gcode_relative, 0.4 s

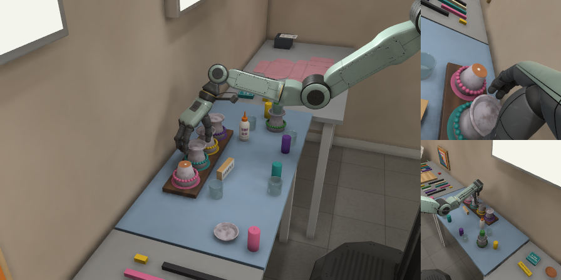R 741 270 930, 0 0 -100, 41 91 0, 91, tips 19 1 149, 31 111 150, 9 111 150, -13 49 76. Base. Camera 151 1353 1699, 38 -77 -52, -90 -44 -1

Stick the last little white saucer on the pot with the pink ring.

G91 G1 X-19.0 Y21.2 Z29.0 A0.0 B0.0 C0.0 S91.6
M100 (ring) 0.0 -1.0 0.6
